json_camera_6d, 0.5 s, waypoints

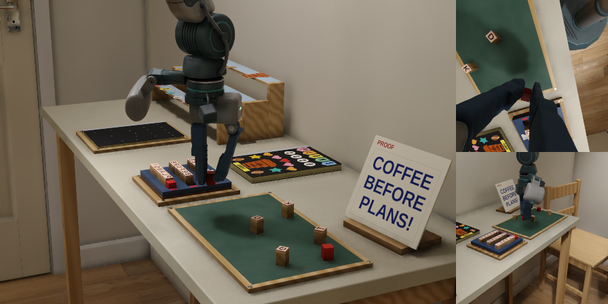R -38 43 1321, 0 96 29, -98 -6 19, 15. Camera 502, 0 -95 -30
{"arm": {"position": [-0.038, 0.043, 1.321], "rotation": [-0.199, 0.287, -0.937, -0.980, -0.060, 0.190], "gripper": 0.015}}

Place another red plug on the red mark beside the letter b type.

{"arm": {"position": [-0.072, 0.027, 1.410], "rotation": [0.382, 0.274, -0.882, -0.924, 0.114, -0.365], "gripper": 0.012}}
